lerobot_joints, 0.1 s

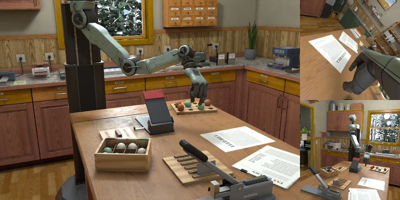R joints -45 43 68 -28 -85 31, 654 452 153, 2 -15 -99, 99 12 0, 26, tips 19 24 149, 19 87 150, 8 53 89, -14 48 80. Torso joints 708. Base. Camera 1932 -252 574, -91 32 -27, 34 94 -2
{"j1.pos": -45.3, "j2.pos": 43.3, "j3.pos": 68.3, "j4.pos": -28.4, "j5.pos": -85.4, "j6.pos": 31.3, "grip.pos": 23, "thumb_x.pos": 19.4, "thumb_y.pos": 24.5, "thumb_z.pos": 148.6, "index_x.pos": 19.4, "index_y.pos": 87.4, "index_z.pos": 149.9, "middle_x.pos": 8.4, "middle_y.pos": 52.6, "middle_z.pos": 88.9, "ring_x.pos": -13.8, "ring_y.pos": 48.4, "ring_z.pos": 79.8, "t1.pos": 707.7, "forward.pos": 0.0, "left.pos": 0.0, "turn_left.pos": 0.0}

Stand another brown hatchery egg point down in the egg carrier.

{"j1.pos": -49.7, "j2.pos": 42.3, "j3.pos": 70.1, "j4.pos": -27.6, "j5.pos": -86.7, "j6.pos": 37.7, "grip.pos": 23, "thumb_x.pos": 19.1, "thumb_y.pos": 23.9, "thumb_z.pos": 148.6, "index_x.pos": 19.3, "index_y.pos": 87.2, "index_z.pos": 150.2, "middle_x.pos": 8.3, "middle_y.pos": 52.7, "middle_z.pos": 88.3, "ring_x.pos": -13.7, "ring_y.pos": 48.4, "ring_z.pos": 79.9, "t1.pos": 707.7, "forward.pos": 0.0, "left.pos": 0.0, "turn_left.pos": 0.0}
